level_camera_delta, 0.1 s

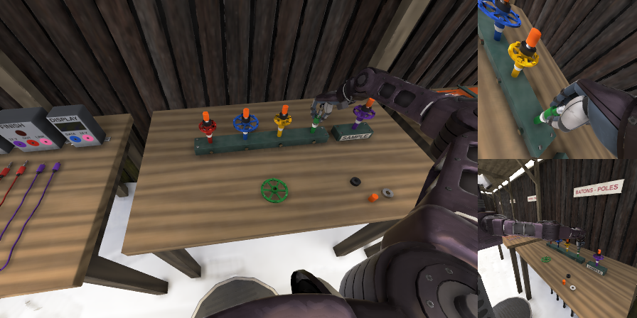R 280 447 538, 0 100 0, -55 0 84, 14, tips 13 25 105, 19 51 106, 5 52 105, -8 36 47, -18 35 42. Base. Camera 557, 0 79 62, 100 0 0

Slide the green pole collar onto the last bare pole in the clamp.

R500506500500500500486t502514496i499492498m500495498r500500500l500500500
